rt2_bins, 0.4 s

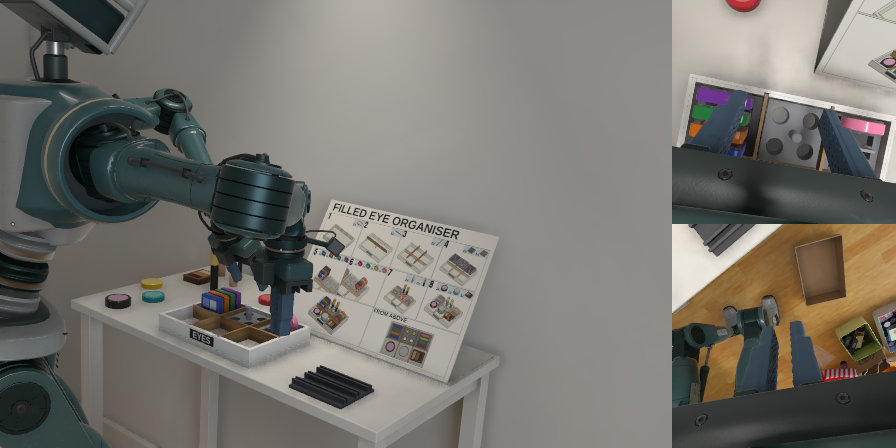R 298 -302 159, 0 1 -100, -5 -100 -1, 13. L 443 78 106, 45 14 -88, 30 -95 0, 67. Base. Camera -296 -1292 604, 56 80 -23, 83 -56 7

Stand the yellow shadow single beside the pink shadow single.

0 128 128 128 128 128 128 225 106 213 121 104 201 124 100 128 128 128
